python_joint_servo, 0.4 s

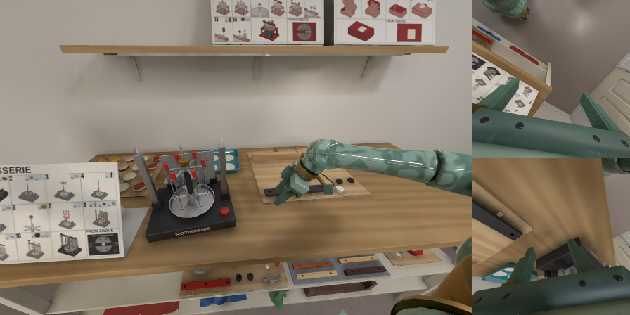R joints 86 84 -90 120 110 -66 3, 421 -332 1026, 30 35 -89, -75 66 1, 58. L joints 123 63 -95 50 149 -151 49, 449 601 1246, 0 0 -100, -1 100 0, 110. Torso joints 382. Base. Head -25 34. Camera 132 -37 1438, 76 -35 -55, -42 -91 0
right.servo_j([1.501, 1.466, -1.574, 2.094, 1.913, -1.151, 0.054])
right.gripper.move(0.058)
left.servo_j([2.153, 1.099, -1.655, 0.872, 2.594, -2.632, 0.848])
left.gripper.move(0.110)
torso.move(0.382)
base.move(0.000, 0.000, 0.000)
head.move(-0.431, 0.585)

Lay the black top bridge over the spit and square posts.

right.servo_j([1.460, 1.454, -1.536, 1.713, 2.237, -1.388, -0.565])
left.servo_j([2.154, 1.099, -1.656, 0.873, 2.594, -2.632, 0.848])
head.move(-0.432, 0.586)
